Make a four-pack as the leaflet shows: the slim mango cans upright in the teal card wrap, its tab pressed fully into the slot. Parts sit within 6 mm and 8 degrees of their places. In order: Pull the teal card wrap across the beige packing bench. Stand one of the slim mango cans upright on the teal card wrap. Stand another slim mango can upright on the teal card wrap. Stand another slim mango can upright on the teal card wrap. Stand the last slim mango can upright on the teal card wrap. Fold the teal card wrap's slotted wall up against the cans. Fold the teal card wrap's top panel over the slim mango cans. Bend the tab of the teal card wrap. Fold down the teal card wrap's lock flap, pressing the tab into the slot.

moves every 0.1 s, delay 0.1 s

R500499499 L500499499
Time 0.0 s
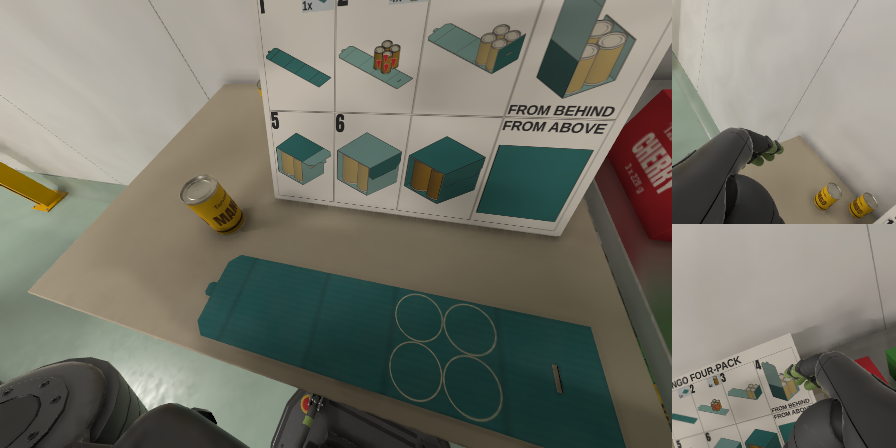C556 R563506276426547549554498584096t515488623i521606624m504606625r487607622l472604602e633539198 L429495302557551564577492437096t515512623i521394624m504394625r487393622l472396602e369524234 E523539

R500497499 L500497499
R499492498e499496502 L499492497e499493496
R499485497501500500500e498491502 L499486496501500500500e497486493
R499478496e497484499 L498480496e496478490
R499474496e496480499 L499475497e496472489
R499470497e495476502 L499470497e498466488
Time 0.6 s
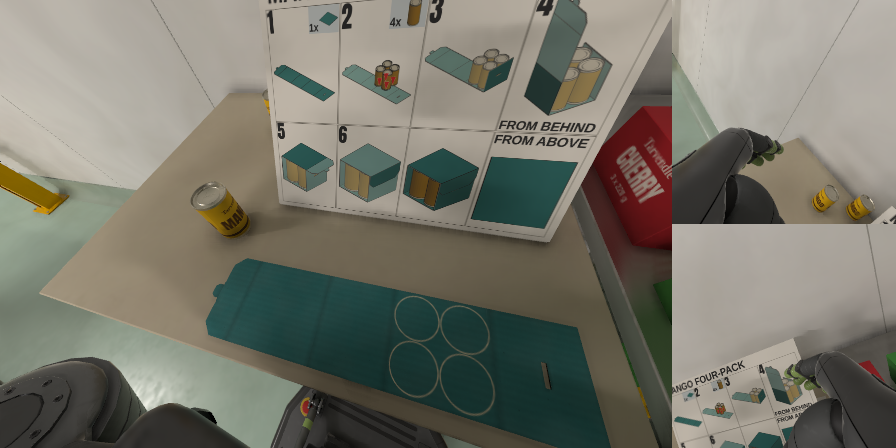C555 R564507278426546549554497584096t515488623i521606624m504606625r487607622l472604602e633541202 L430496305557551564577493437096t515512623i521394624m504394625r487393622l472396602e370525236 E523539

R499471499501500499500e495476502 L500470498500500499500e497466489
R500475500e496477497 L500474499e496469490
R500476500e496477494 L500476500e496470492
R500476500e496477494 L500477500e496470492
R500476500e496476495 L500475500e497469492
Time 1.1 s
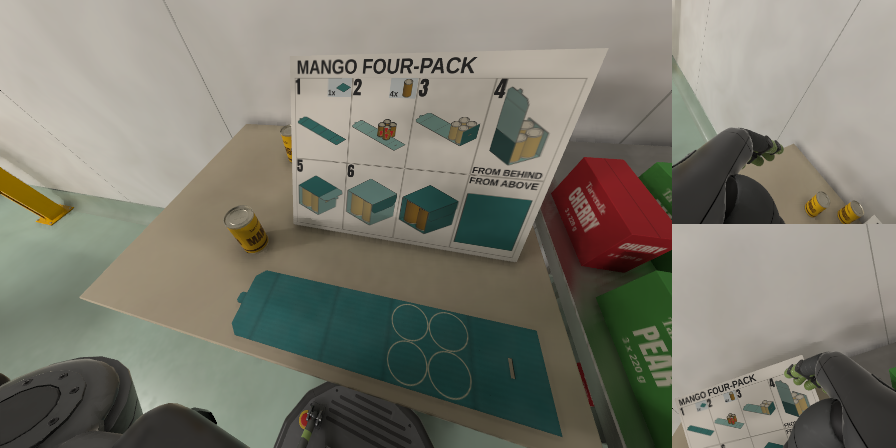C551 R567509286427546550555496583096t515488623i521606624m504606625r487607622l472604602e635545209 L434498314558550564576492436096t515512623i521394624m504394625r487393622l472396602e372524241 E523539

R501477500e496477495 L501476501e497470493
R501478500e496479496 L501478501e497471494
R501478501e496478495 L501479501e496472494
R500477501e496477496 L500477501e497470494
R500477501e496477496 L500476501e498469494
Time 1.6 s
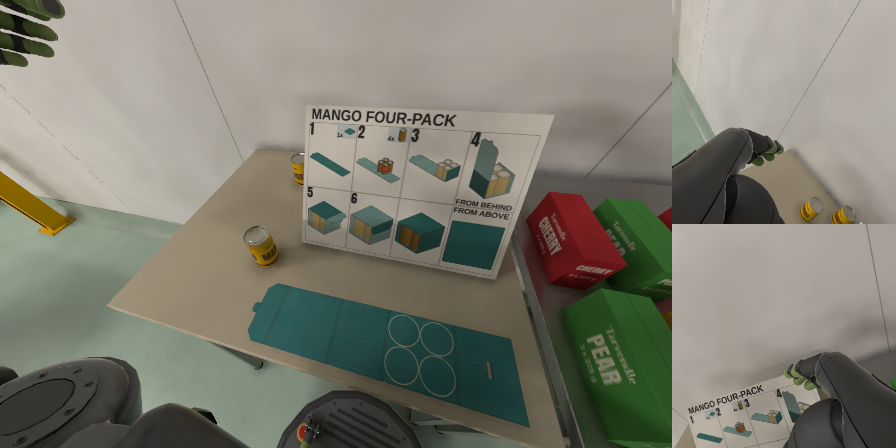C547 R571513293427546551555496583096t515488623i521606624m504606625r487607622l472604602e636549215 L438502322559550563576492436096t515512623i521394624m504394625r487393622l472396602e374524246 E523539

R501476501499500501500e496477497 L501475501e498469494
R502477502e496477496 L501477501e498470495
R501477502e496477497 L501476502e498470496
R501477502e496477498 L501476502500500501500e498469496
R501476502e496476498 L501475502e499468496
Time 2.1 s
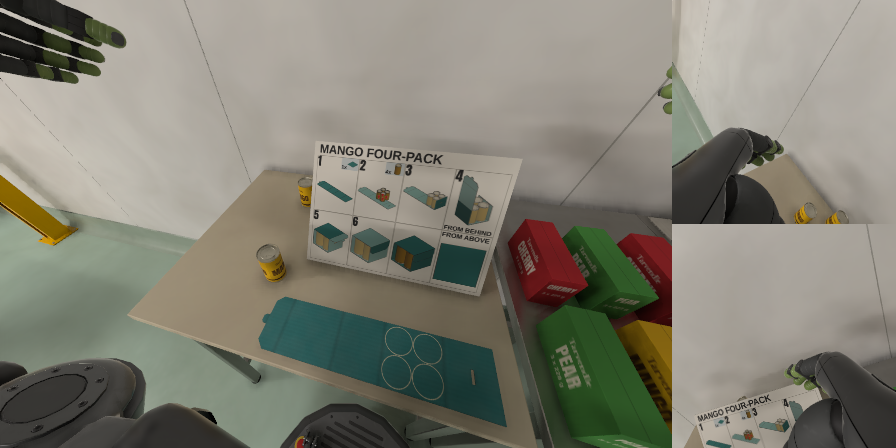C544 R574516301427546551556497583096t515488623i521606624m504606625r487607622l472604602e637552220 L441505330559550563576492435096t515512623i521394624m504394625r487393622l472396602e376524251 E523539

R501476502e496476498 L501476502e499469496
R501477502e497477499 L502476502e499470497
R501478502e497478500 L502478503e499471497
R502481503499500500500e497480498 L502480503499500500500e498473498
R502486503e498484497 L501485503e498479500
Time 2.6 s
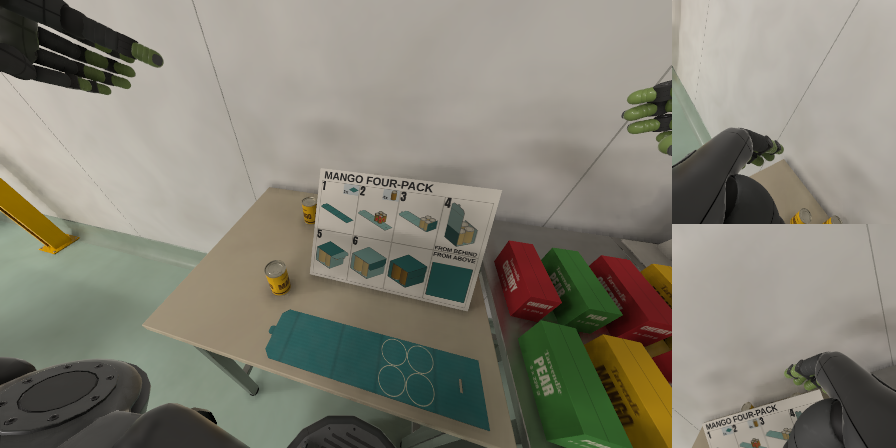C541 R577518307427546551556497583096t515488623i521606624m504606625r487607622l472604602e638554225 L444507336559551563576493435096t515512623i521394624m504394625r487393622l472396602e378523256 E523539

L501491502e498487501
R501497502 L501497502
hold
hold
hold
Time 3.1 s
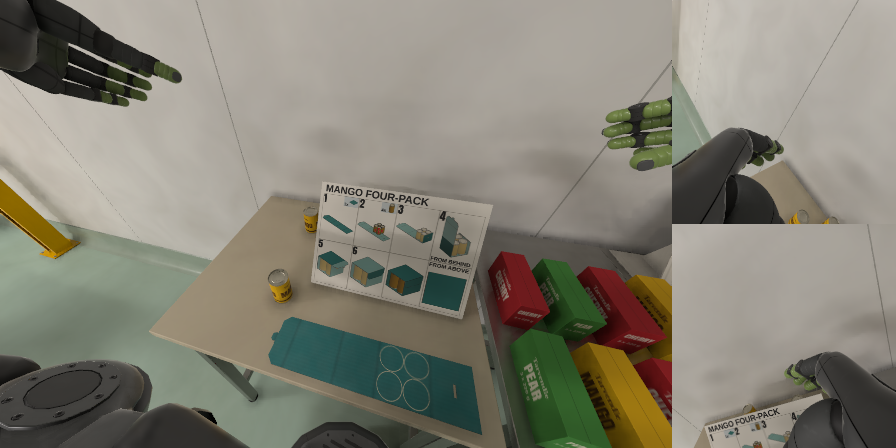C540 R578521310427547550556498583096t515488623i521606624m504606625r487607622l472604602e638556226 L445509339559551563576492435096t515512623i521394624m504394625r487393622l472396602e378523258 E523539

hold
hold
Li499500500m500505500r500501500
Li497500500m500529496r500518501l500505503
Li496500500m501553477r501547490l503533506
Li495500500m502552460r502562461l507560489
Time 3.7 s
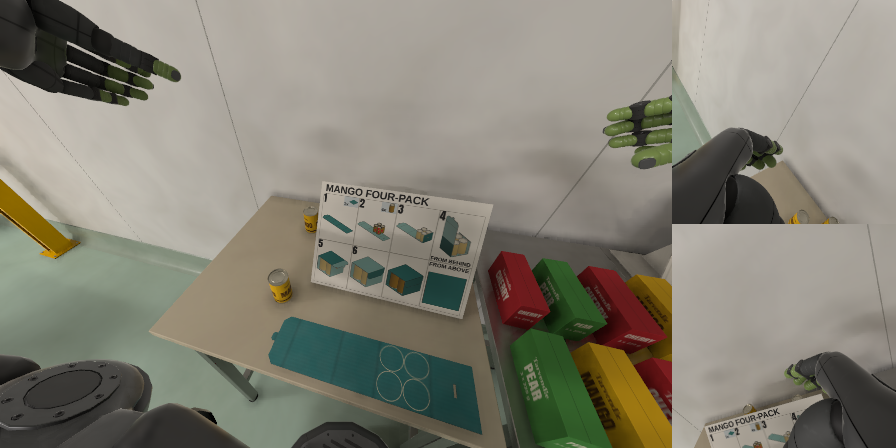C540 R578520310427547550556498583096t515488623i521606624m504606625r487607622l472604602e638556226 L445509339559551563576492435093t515512623i519394624m504414623r488406623l472400604e378523258 E523539

Lm502530456r502543450l507556460
Lr501516459l502528455
Lm500501489r501502481l501505473
Lm500500497
Lr500500498l501500498
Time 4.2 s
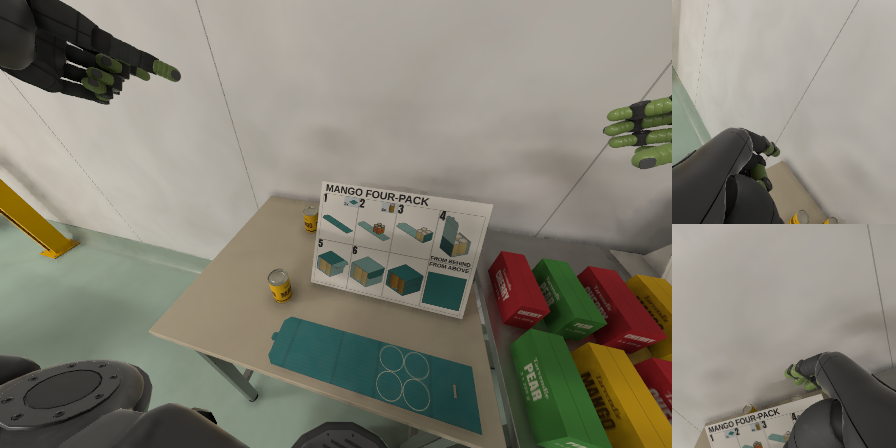C540 R578520310427547550556498583096t515488623i521606624m504606625r487607622l472604602e638556226 L445509339559551563576492435072t515512623i515395624m506456575r490460568l478462564e378523258 E523539

Lr500500499l501500498
hold
Ll500500498
L501500502
L502504504499501501500
L503510507497503502500l500499499
L504517511496506504500
L506525515494509505500e495516521
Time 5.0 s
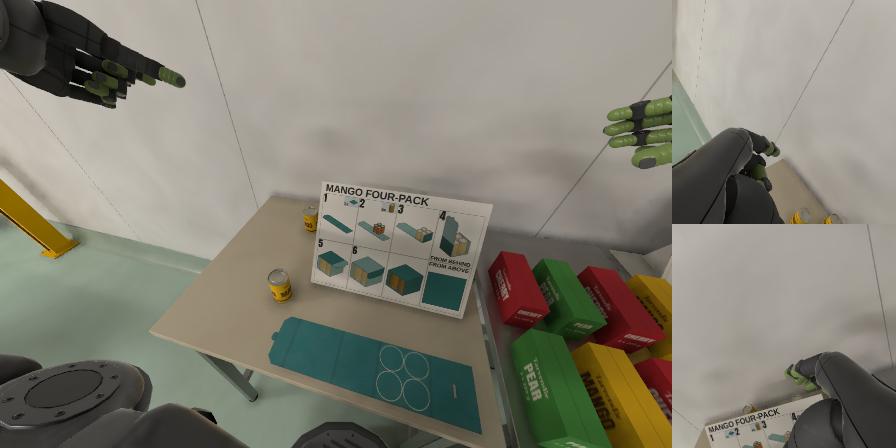C540 R578520310427547550556497583096t515488623i521606624m504606625r487607622l472604602e638556226 L445512340559554560575492434072t515512623i515395624m506456575r490460566l478461560e378524259 E523539

L509533519493512506500e495521528
L513541521492514507500e496525533
L517548521491517509500e498528537
L523554519491520510500e500533540
L529561517490524510500e503537542
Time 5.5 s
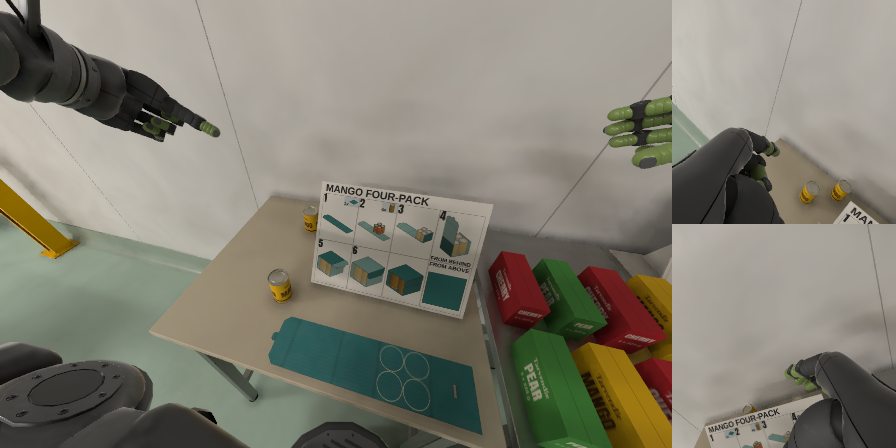C540 R578520310427547550556498583096t515488623i521606624m504606625r487607622l472604602e638556226 L451530348563567539559491420072t515512623i515395624m506456575r490460566l478461560e376533272 E523539

L534566513491526510500e506541541
L540569508492529510500
L546570500493532510500
L551571493494534509500e522553543
L556570484495536508500e526555540
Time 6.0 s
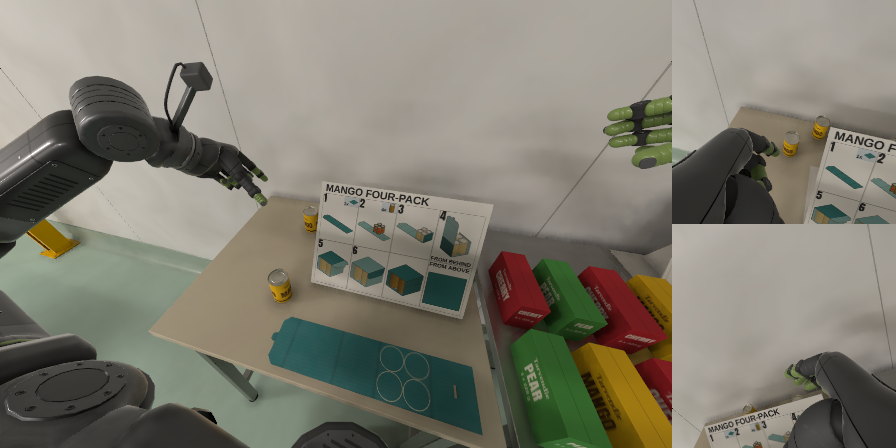C540 R578520310427547550556498583096t515488623i521606624m504606625r487607622l472604602e638556226 L468562350560580500519485403072t515512623i515395624m506456575r490460566l478461560e380552291 E523539

L557565477497537507500
L560562468499539505500
L559555462500538503500
L558549456501538501500e541551522
L555541453503536499500e542549517
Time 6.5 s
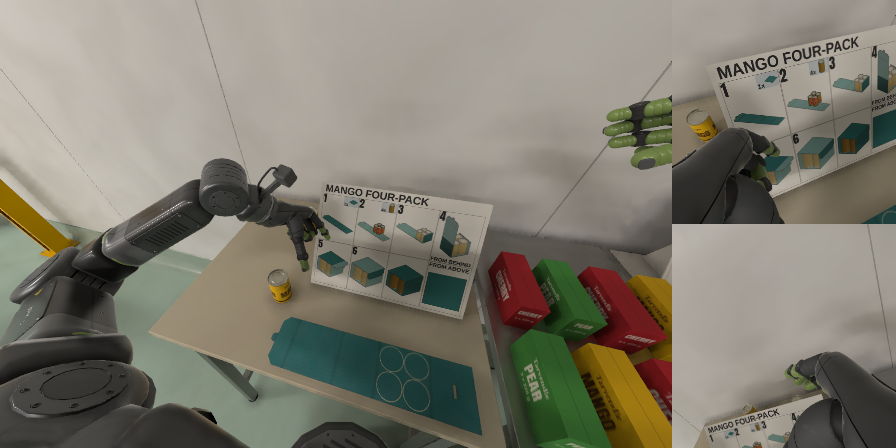C540 R578521310427547550556498583096t515488623i521606624m504606625r487607622l472604602e638556226 L495592336541584465461481410072t515512623i515395624m506456575r490460566l478461560e394578307 E523539

L552535449504535497500e543546512
L546528449505532495500e540539507
L541521451505530495500e538534504
L535516454505527494500e536530502
L530511459504523494500e532525500
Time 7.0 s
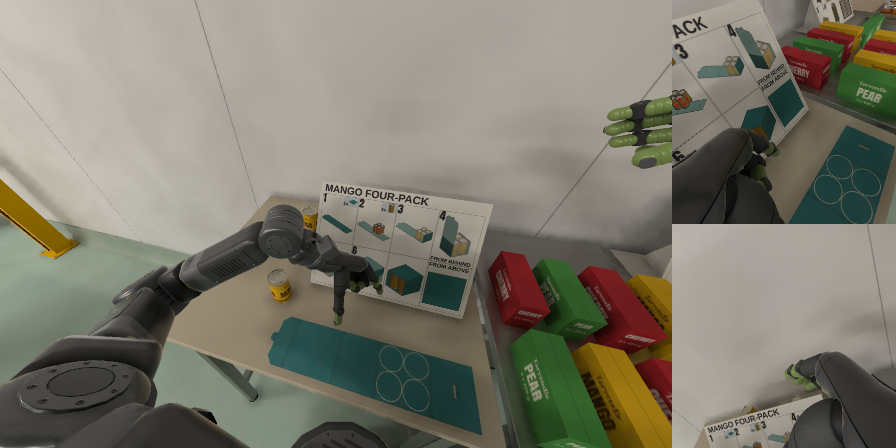C540 R578520310427547550556498583096t515488623i521606624m504606625r487607622l472604602e637556226 L516607312523585453419490442072t515512623i515395624m506456575r490460566l478461560e413598313 E523539

L524508464504519494500e527521498
L519505471503515495500e522515498
L513503478503511496500e516511498
L507502486502507497500
L503500493
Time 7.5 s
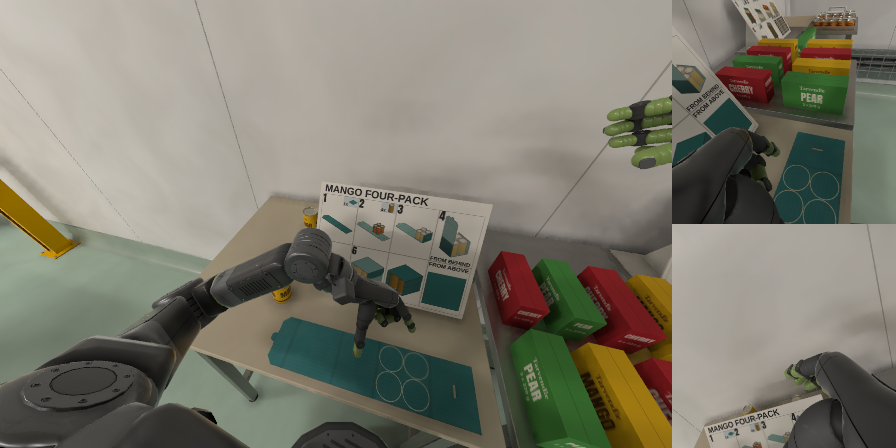C540 R578520310427547550556498583096t515488623i521606624m504606625r487607622l472604602e637556226 L526610298517587453406499465072t515512623i515395624m506456575r490460566l478461560e426607313 E523539

hold
hold
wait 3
L498498500
hold
hold
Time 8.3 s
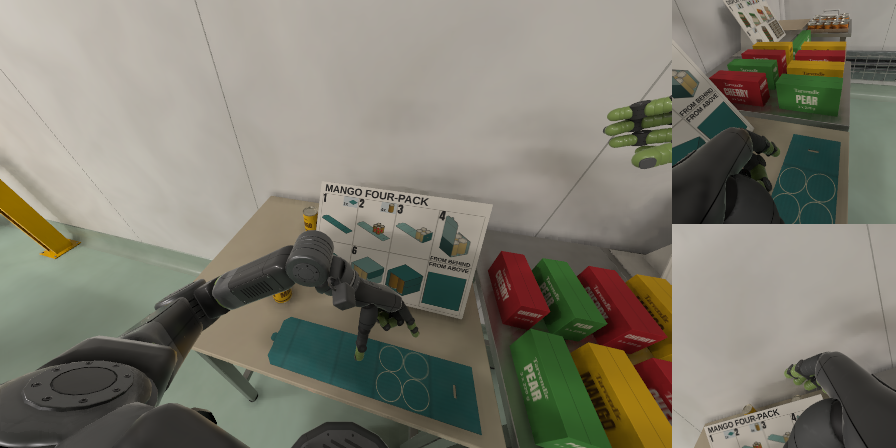C540 R578520310427547550556498583096t515488623i521606624m504606625r487607622l472604602e637556226 L526610297517587453406500467072t515512623i515395624m506456575r490460566l478461560e427608313 E523539

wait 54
L499515501t500497501i500506502
L499531501t500493502i500509502
L498543501t500495501i500506502
L498543501500500500500t500495501i500508501m500500499r500500499l500500499
L499543501t500499500i500501500m500501500l501500500
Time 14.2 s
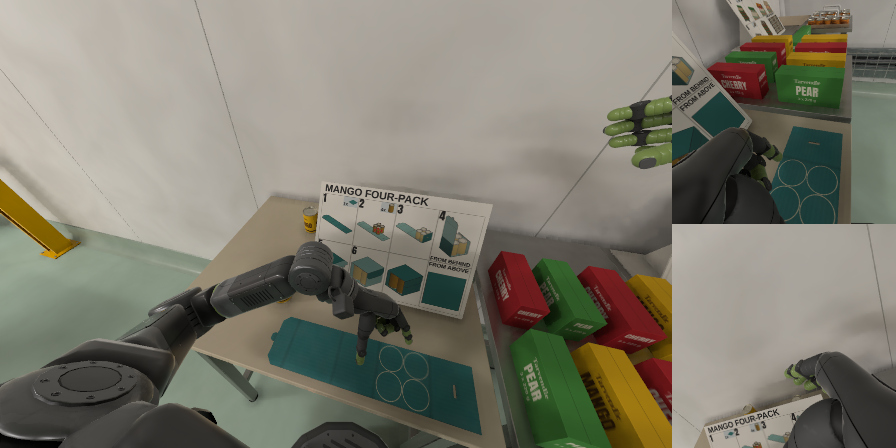C540 R578520310427547550556498583096t515488623i521606624m504606625r487607622l472604602e637556226 L526619297517587453406500467063t515507625i515402626m506456575r490460566l478461560e423610309 E523539

L499541501t500494500i500504499
L499537501t500490500i500501499
L499529501t500495500i500502500
L499520500t500497500i500504500m500499500
L498513500i500502500
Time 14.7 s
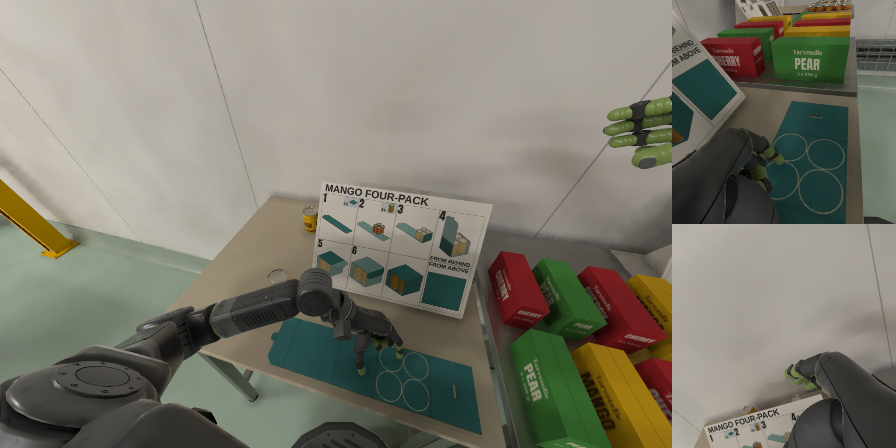C540 R578520310427547550556498583096t515488623i521606624m504606625r487607622l472604602e637556226 L526638298517587453406500467050t515497625i515407626m506457575r490460566l479461560e420615301 E523539

L490505503t500493500i500508500m500500498r500500499l500500499
L480505505t499484500i500515500m500500497r500500497l500500497
L472504507t498479499i500522499m500500497
L470504508t497485499i500518499m500500497r500500497l501500497
L469504509t496498499i499507499m500500497r500500497
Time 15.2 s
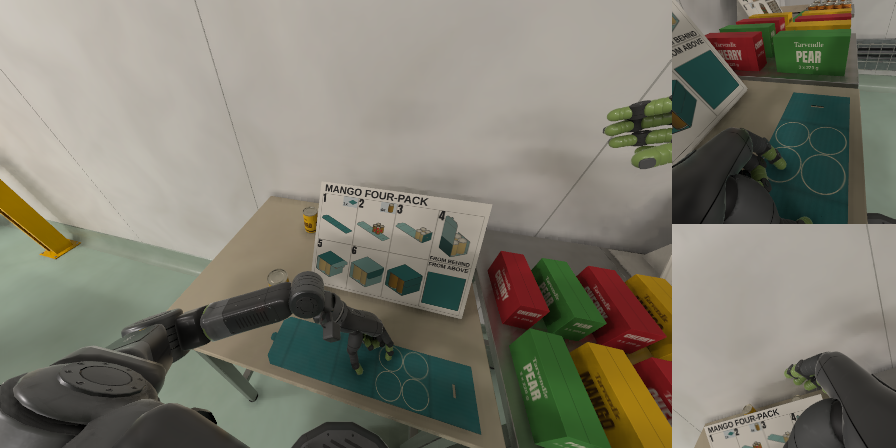C540 R578520310427547550556498583096t515488623i521606624m504606625r487607622l472604602e637556226 L521640299518587453406501467031t519484625i516418626m506456572r490460563l479461557e413612300 E523539

L470504508t497508500i499497500m500500497l501499498
L470504509t497512501i499493501m500500497r500500497l500500498
L470504508t497512501i499492501m500500497r500499498l500500498
L469504509t497510501i499495500l500499499
L470504508t496509500i498497499m500499500r500498500l500499500
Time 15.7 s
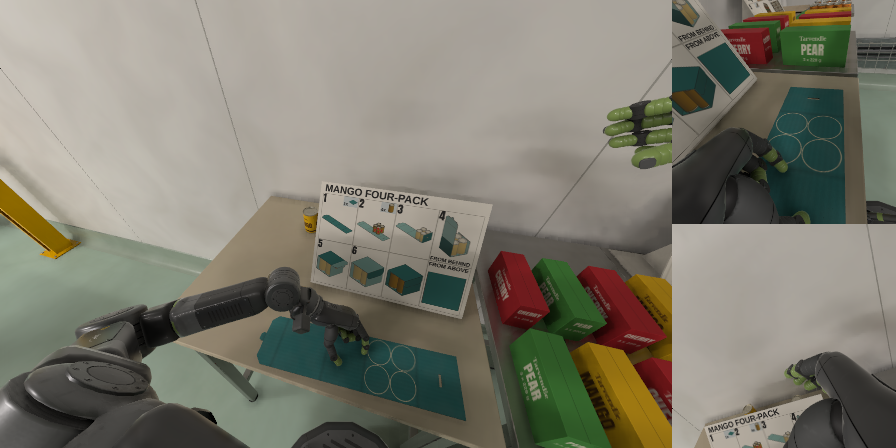C540 R578520310427547550556498583096t515488623i521606624m504606625r487607622l472604602e637556226 L508640303518587453406501467031t519483624i517418626m506456567r490460559l479460554e402604297 E523539

L470504509t496508500i499498500m500500502r500499502l500500502
L471502508t496508500i499498500m500500503
L479491506m500501503r500500503l500501502
L488478504t496506500m500500503l500501502
L494463506500499500500i499500500r500501502
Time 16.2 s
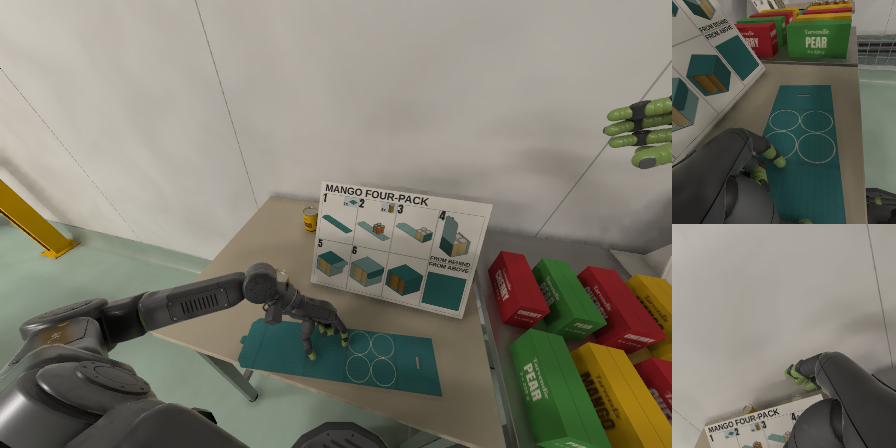C540 R578520310427547550556498583096t515488623i521606624m504606625r487607622l472604602e638556226 L496640306517587453406500466042t518491625i516412626m506456569r490459561l479460555e392594294 E523539

L493456508500497500500t499503500i500498500m500500504r500501503l501501503
L491452511500496500500l500500502
L490451511499496500500i500499500l500500502
L489450512499496500500m500500501r499500501
L490453511499496500500
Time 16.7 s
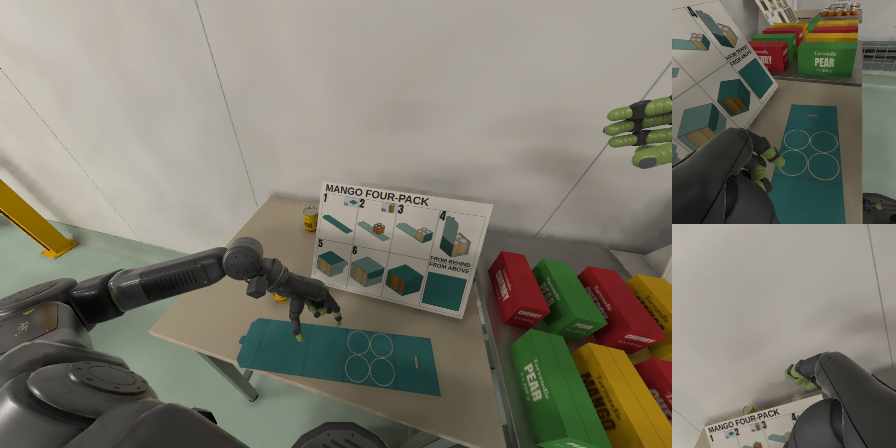C540 R578520310427547550556498583096t515488623i521606624m504606625r487607622l472604602e638556226 L492620310519587454407500463047t515496625i515411626m506457574r491460565l478461559e388582297 E523539

L493469507500497500500r500500501
L497485503
hold
hold
hold
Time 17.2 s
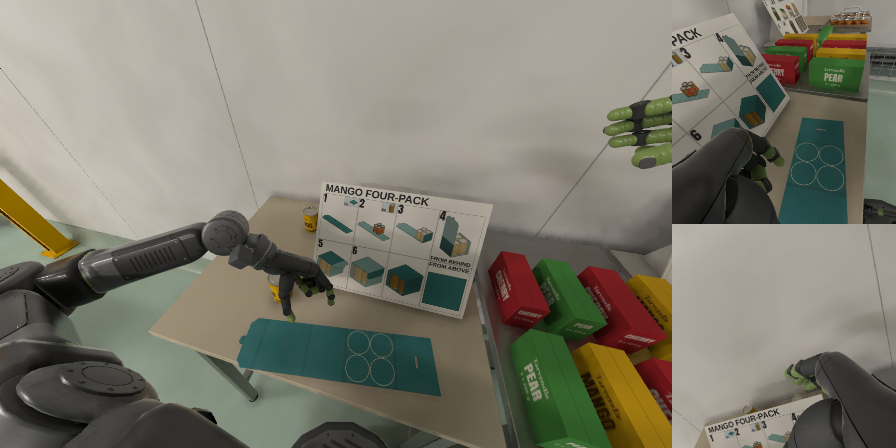C540 R578520310427547550556498583096t515488623i521606624m504606625r487607622l472604602e638556226 L489608313521587455409500459047t515496625i515411626m506457574r490460566l478461559e385574297 E523539

hold
hold
L501501500
hold
L501500500
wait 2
L520508493501504502500t500497500i500503500
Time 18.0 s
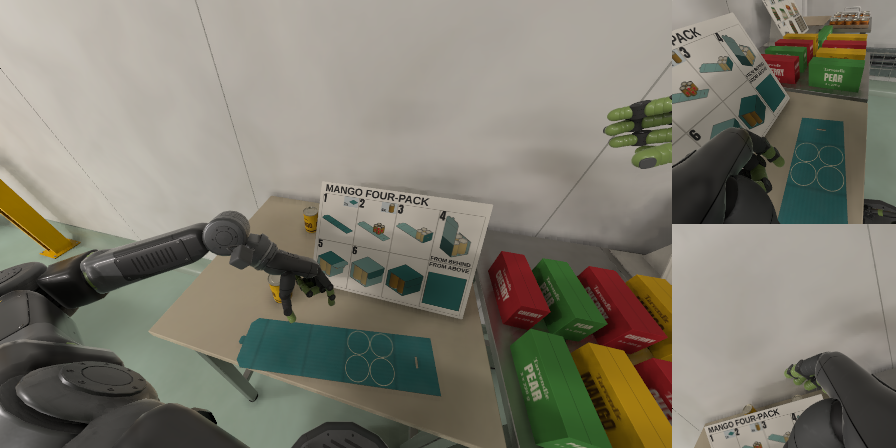C540 R578520310427547550556498583096t515488623i521606624m504606625r487607622l472604602e638556226 L490608313521587455409500459047t515496625i515411626m506457574r490460566l478461559e385575297 E523539

L541515485502507505500m500500499r500500499
L557520479504510506500t500500499i500501500m500499500r499500500
L557520480505509506500t500497500i500504500m500500501
L557521479504509506500t500496500m500500501
L555520479504509506500t500493500i500506500
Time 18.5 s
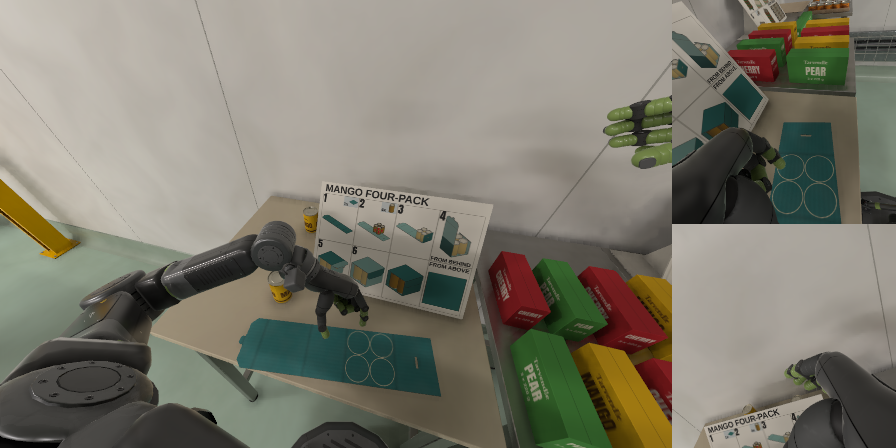C540 R578520310427547550556498583096t515488623i521606624m504606625r487607622l472604602e637556226 L509616306509590456405495470042t515493624i515415626m506456575r490460566l478461559e405595308 E523539

L555520478504510506500t500491500r501500500
L555520478504510505500t500495500i500504500
L555521479504509505500t500497500i500505500
L555521479504509505500t500495500i500505500
L555521478505509505500t500497500i500506500
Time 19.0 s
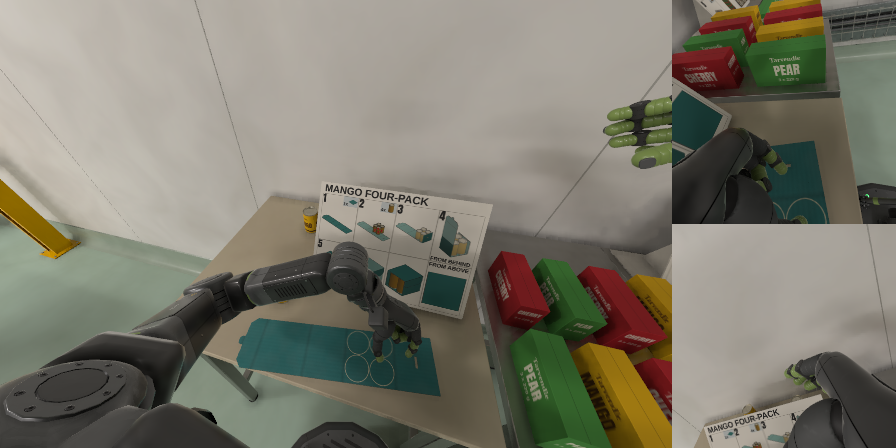C540 R578520310427547550556498583096t515488623i521606624m504606625r487607622l472604602e637556226 L534626296494592461402487484030t515484624i515423626m506456575r490460566l478461559e438607317 E523539

L553521479504509505500t500496500i500506500
L542522483503507504500t500496500i500506500
L529524489502505502500t500496500
L513521495t500499500
L503516498t500495499i500507499m500500499r500500499
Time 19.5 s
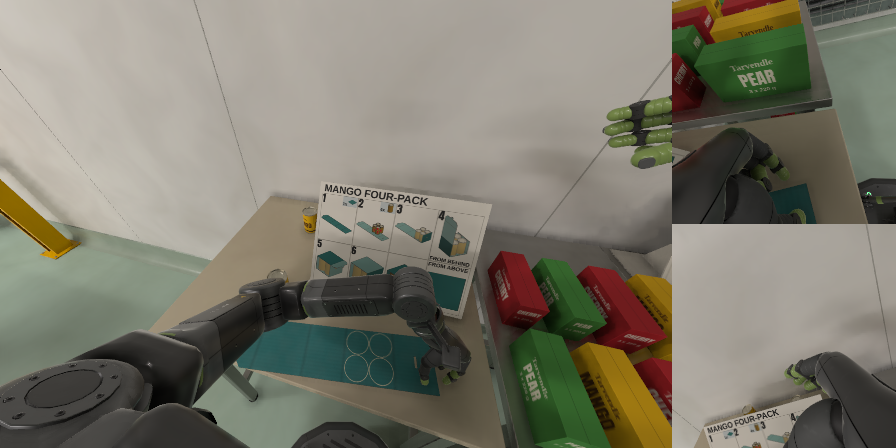C540 R578521310427547550556498583096t515488623i521606624m504606625r487607622l472604602e637556226 L554637289482593467402480496020t515478625i515430626m506456575r490460566l478461559e463609317 E523539

L493509500501500500500t500498500i499500500r499500500
L487503500
L480502498r500500501
L475503497i500497500
L472503495i500498500
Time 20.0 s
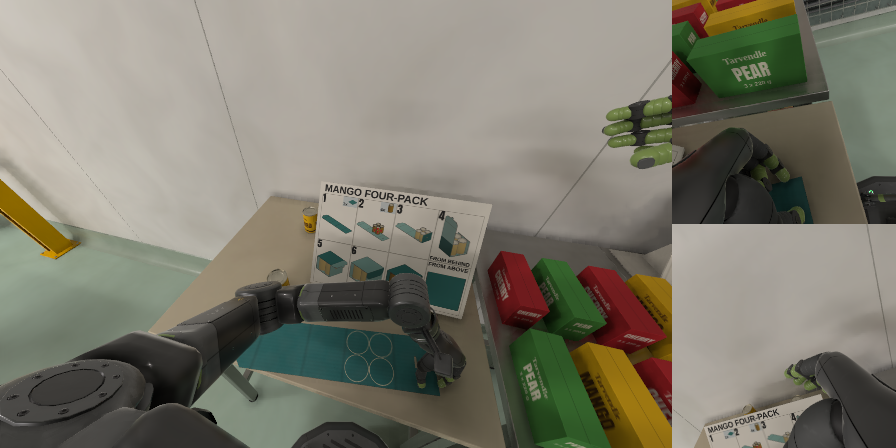C540 R578521310427547550556498583096t515488623i521606624m504606625r487607622l472604602e637556226 L550639288483593468402481496017t515476625i515431625m506456574r490460566l478461560e459611316 E523539

R498499500 L471503495m500500501
L471503494i499499500
L472503494
L472503494
L473502495499500501500
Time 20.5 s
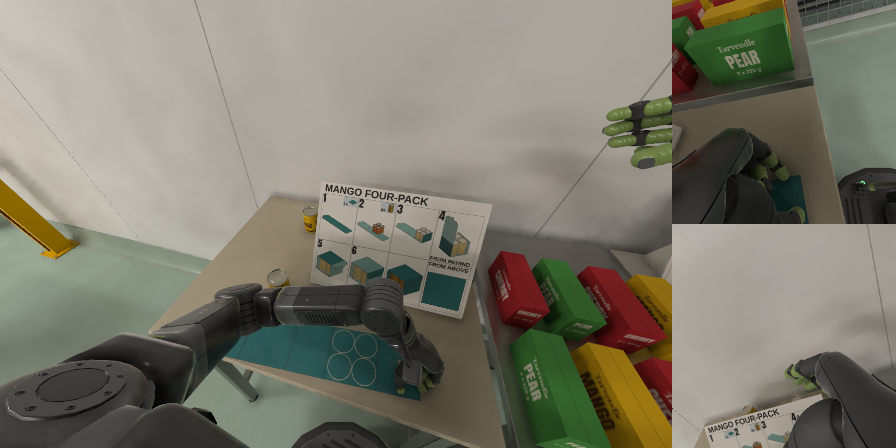C540 R578521310427547550556498583096t515488623i521606624m504606625r487607622l472604602e637556226 L540639286484593468402481496018t515476625i515430625m506456575r490460566l478461560e451612315 E523539

L478494498499499501500
L482485503498498500500t500504500i499496501
L478475513497496498500i500495501
L468471521496494495500t500503500i500498500
L460470527496492494500t500505500i501496500
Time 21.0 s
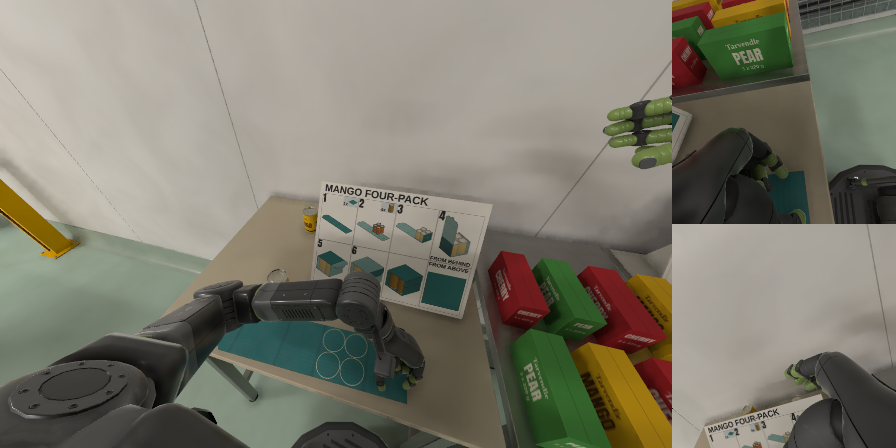C540 R578520310427547550556498583096t515488623i521606624m504606625r487607622l472604602e637556226 L530633288486593465402483493023t515479625i515426626m506456575r490460566l478461560e441610315 E523539

L457471528495491493500t500502500i500500499
L456470529495490493500t500506500i500495500
L457471528495491493500t500502500i500499500
L457471528495491494500t500507500i500493500
L457471528494491494500t500502500i500498500
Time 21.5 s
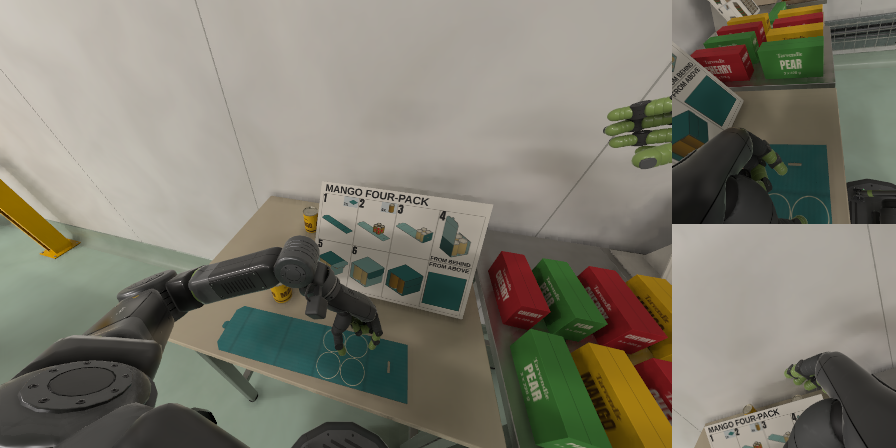C540 R578520310427547550556498583096t515488623i521606624m504606625r487607622l472604602e638556226 L511620300503591458402493479030t515484625i515422626m506456575r490460566l478461560e414599313 E523539

L457471528494491493500t500506500i500494500
L460472527495491493500t500509500i500491500
L473481518i500492500
hold
L499499502499500500500
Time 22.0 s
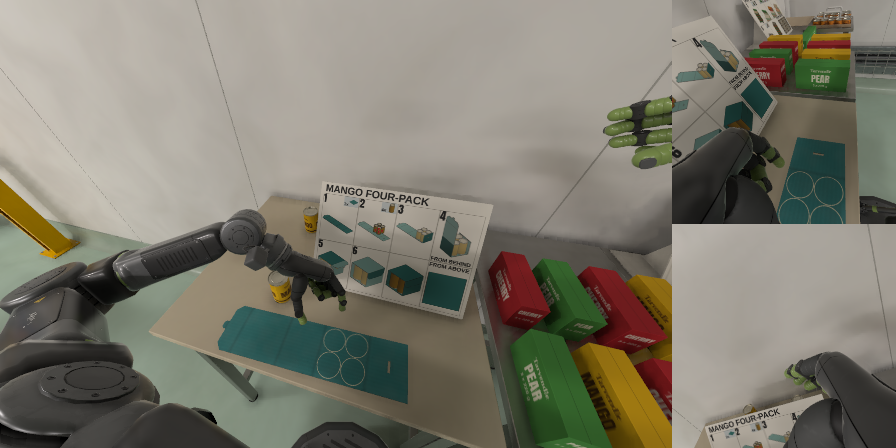C540 R578520310427547550556498583096t515488623i521606624m504606625r487607622l472604602e638556226 L495608311516587453406500467046t515495625i515411626m506456575r490460566l478461560e392582303 E523539

L501500501
hold
hold
Rm500499500
Ri498500500m500485500r500492501l500499501
Ri496500500m500453485r500462496l502480507
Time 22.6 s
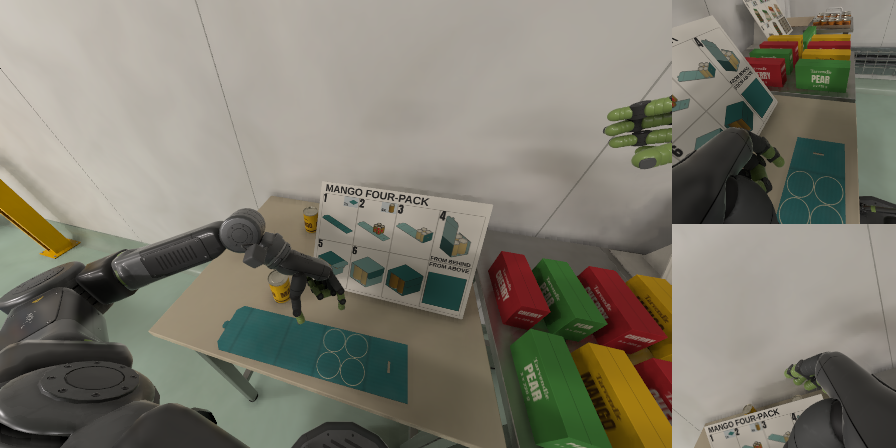C540 R578520310427547550556498583096t515488623i521606624m504602625r487605622l472604602e638556226 L495608311516587453406500467047t515496625i515411626m506456575r490460566l478461560e391581303 E523539

Ri495500500m501446465r502438471l505448498
Rm502460454r502448450l507438471
Ri498500500m502483465r503475452l505460452
Rr501496474
Rl500501483
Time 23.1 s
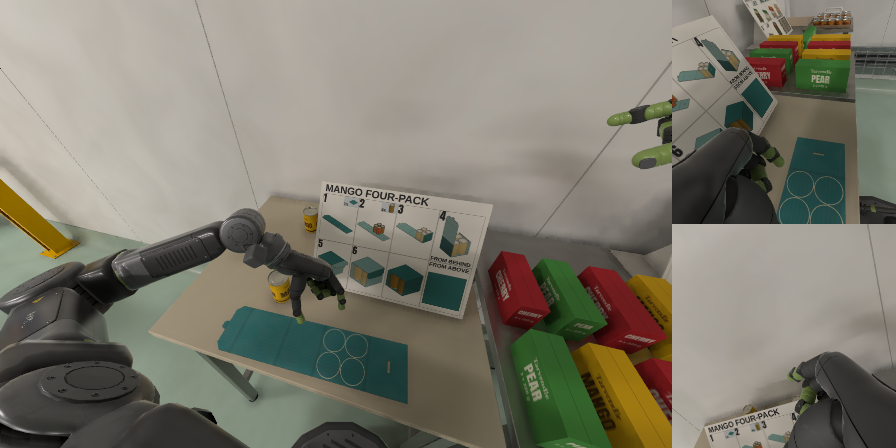C540 R578520310427547550556498583072t515488623i516605624m506544577r490540571l479537569e638556226 L495608311516587453406500467047t515496625i515411626m506456575r490460566l478461560e391581303 E523539

Rm500500499r500500498l501500498
Rr500500499l501500498
R499500500500499501500
R496500499499498503500
R494499498498497505500l500501499
R491499497497495507500
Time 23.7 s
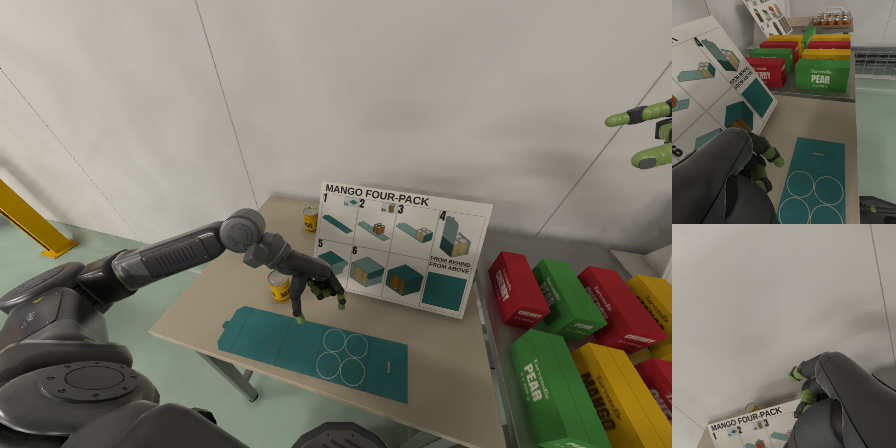C540 R577520309425545549555499584072t515488623i515606624m506543575r490540566l479539560e638556226 L495608311516587453406500467047t515496625i515411626m506456575r490460566l478461560e391581303 E523539

R488498496497493510500
R486498495496492513500e500503499
R484496494496491515500e500502498
R483494493495489517500e500502498
R482491491494488520500e500503498
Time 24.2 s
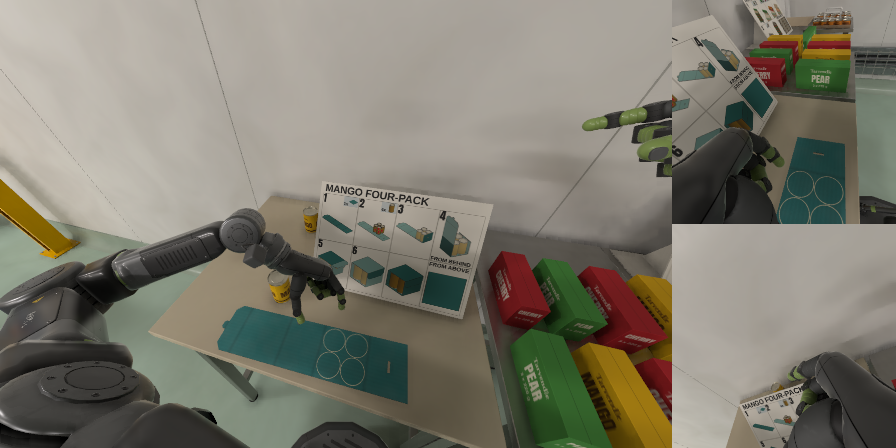C540 R570519307413533537543513589072t515488623i515606624m506543575r490540566l479539559e638557226 L495608311516587453406500467047t515496625i515411626m506456575r490460566l478461560e391581302 E523539

R483488490493487523500e500503497
R485484490492487526500e500504498
R488480489491487529500e500505498
R491475489490487531500e500504498
R496472490489487533500e500504497
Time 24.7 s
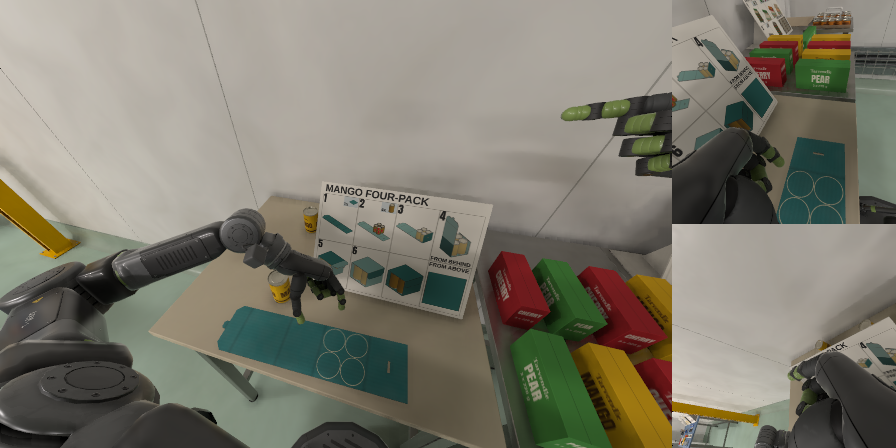C540 R562509300401493514510539592072t515488623i515606624m506543575r490540566l479539559e638559225 L495608311516587453406500467047t515496625i515411626m506456575r490460566l478461560e391581302 E523539

R502468492488488536500e500506497
R509466495486488539500e500507497
R517464499485489541500e500507497
R526463504483489542500e500507498
R535466508481490544500e500507496
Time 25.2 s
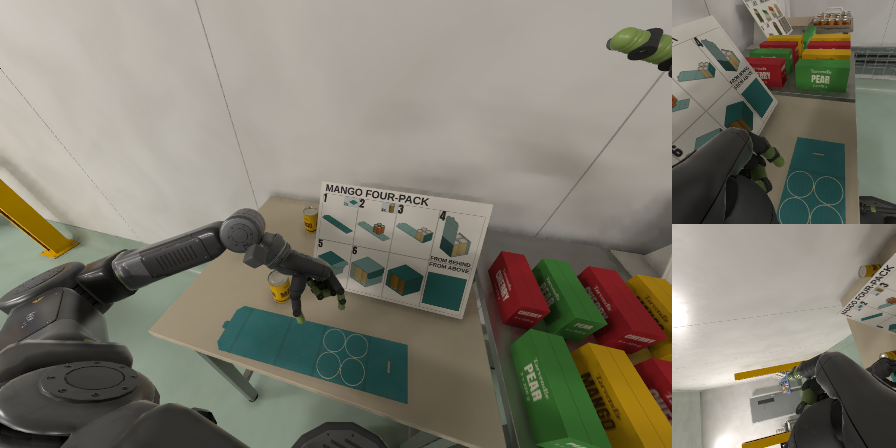C540 R566493298418443504469550581072t515488623i515606624m506543575r490540566l479539559e638561224 L495608311516587453406500467047t515496625i515411626m506456575r490460566l478461560e391581303 E523539

R543470513480491545500e500507496
R550476519479492546500e500507495
R556483525478492547500e500507496
R560493530476493547500e499508498
R564504534474493548500e499508498
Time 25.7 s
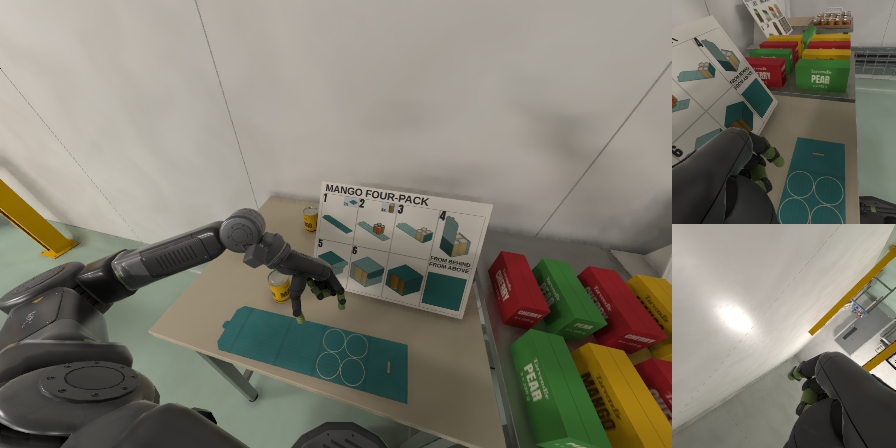C540 R591480307475406523426534558072t515488623i515606624m506543575r490540566l479539559e638564222 L495608311516587453406500467047t515496625i515411626m506456575r490460566l478461560e391581303 E523539

R563515535474494547500e499507497
R562527537473494546500e500506495
R559538537471493546500
R567548535470495550500
R590559529467498560500
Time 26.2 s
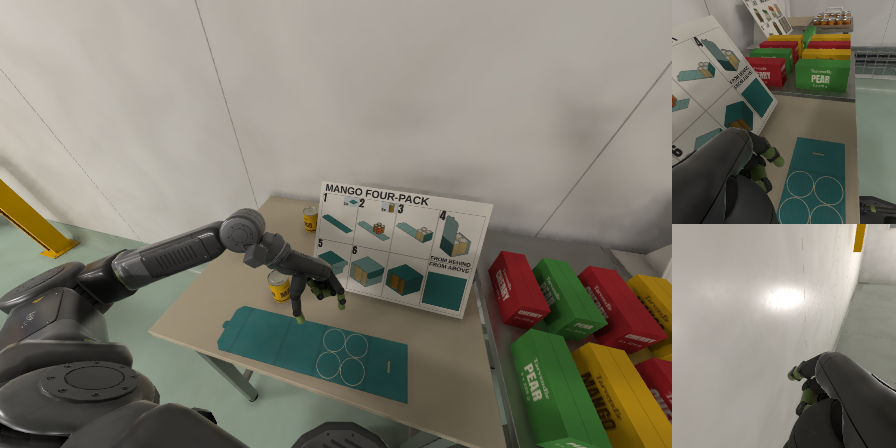C540 R622491326535431563410492542072t515488623i515606624m506543575r490540566l479539559e637567220 L495608311516587453406500467047t515496625i515411626m506456575r490460566l478461560e391581302 E523539

R607571518467502568500e500502485
R607577501470504572500e501498482
R591581488474504572500e500500483
R572577478478505570500
R554570471482505568500
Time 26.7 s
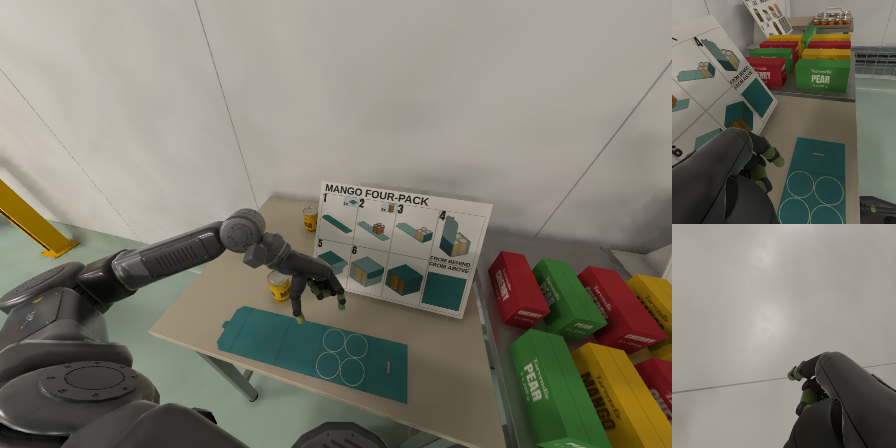C540 R667530330561528574455436562072t515488623i515606624m506543575r490540566l479539559e638567213 L495608311516587453406500467047t515496625i515411626m506456575r490460566l478461560e391581303 E523539

R538563466485506565500
R526552464488506561500
R516542463490505558500
R508531464492505553500
R502523466493504549500
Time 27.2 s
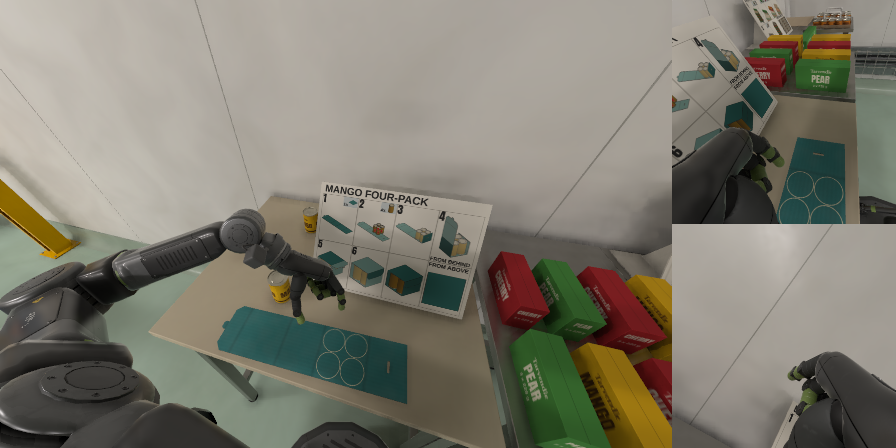C540 R680558314505580559528442576072t515488623i515606624m506543575r490540566l479539559e637566206 L495608312516587453406500467047t515496625i515411626m506456575r490460566l478461560e391581303 E523539

R499514468495503544500
R497507470496503540500
R497502473497502535500
R496499476497501531500
R496497479498500527500
